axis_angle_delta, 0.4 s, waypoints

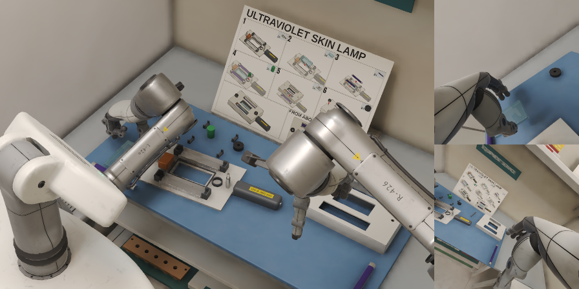R 487 -170 368, 0 0 -100, 100 0 0, 104, tips 9 -10 133, 25 112 135, 7 113 135, -11 113 131. L 649 423 65, 0 0 -100, 10 -100 0, 60, tips 12 -13 134, 26 -89 136, 7 -89 136, -11 -43 72. Base. Camera -280 -513 1315, 58 42 -70, 60 -80 2

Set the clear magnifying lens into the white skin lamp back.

right position: 0.0 0.0 0.0
left position: 0.0 0.0 -3.0; rotation: 0.16 -0.89 -0.42 0.5; gripper: 5.4; thumb: 0.1 -0.5 0.0; index: 0.0 0.4 0.0; middle: 0.0 0.4 0.0; ring: 0.0 0.0 0.0
base: 0.0 0.0 0.0
